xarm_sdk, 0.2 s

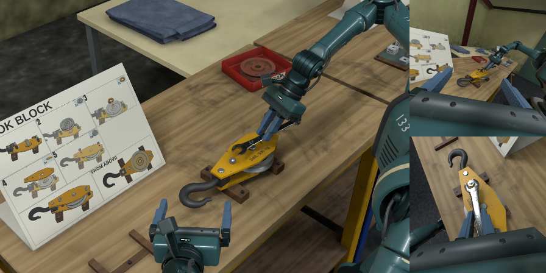R 440 -113 120, 33 44 -83, 81 -59 0, 17. L 438 320 261, 28 -96 -7, -95 -29 7, 110. Base. Camera 140 946 996, 31 -71 -63, -91 -40 0
right.set_servo_cartesian([439.6, -112.8, 119.9, 179.7, -33.4, 54.1])
right.set_gripper_position(131)
left.set_servo_cartesian([437.8, 319.5, 260.7, 133.2, -84.1, -26.6])
left.set_gripper_position(850)
base.move(0.0, 0.0, 0.0)

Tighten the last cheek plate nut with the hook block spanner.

right.set_servo_cartesian([439.6, -112.6, 119.8, 179.6, -33.5, 54.2])
right.set_gripper_position(0)
left.set_servo_cartesian([437.7, 319.5, 260.7, 133.0, -84.1, -26.4])
base.move(-0.2, 0.1, 0.0)
